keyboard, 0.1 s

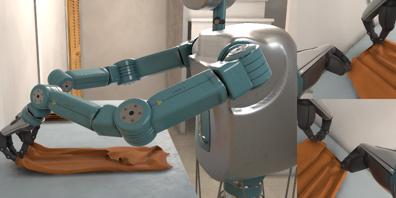R -392 413 1205, -1 99 -14, -98 -4 -22, 0, tips 16 39 125, 21 52 126, 5 50 126. L -382 413 1073, -2 99 14, 100 3 -6, 0, tips 16 -40 123, 20 -54 124, 4 -54 124. Base. Camera 1247, 0 22 98, 100 -1 0

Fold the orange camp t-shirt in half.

R> d3 r6 L> d3 r6
